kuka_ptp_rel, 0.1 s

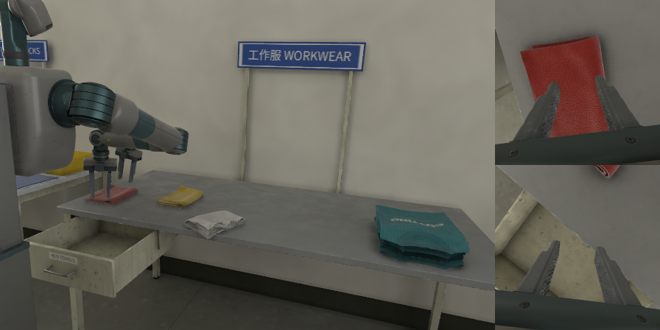R joints 70 10 -93 107 -113 86 66, 465 79 891, 2 7 -100, 53 -85 -5, 53. L joints 87 13 -114 61 90 -74 -130, 742 152 891, 3 20 -98, 0 -98 -20, 54. Torso joints 796. Base. Camera -726 -924 1375, 94 27 -22, 28 -96 5

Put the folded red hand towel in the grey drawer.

R: PTP_REL {A1 -0.22, A2 -0.27, A3 0.78, A4 -2.39, A5 0.22, A6 -0.74, A7 0.62}
R: GRIP(55.7)
L: PTP_REL {A1 -0.20, A2 -0.57, A3 -0.18, A4 -0.57, A5 -0.65, A6 0.39, A7 0.74}
